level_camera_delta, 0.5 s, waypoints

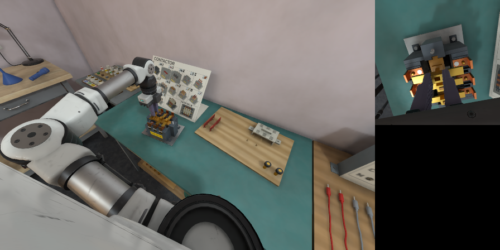R -168 422 485, 0 100 0, 43 1 90, 17. Base. Head 20 47. Camera 552, 0 73 68, 100 0 0

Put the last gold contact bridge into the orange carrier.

R500505500501500499492 B500500500
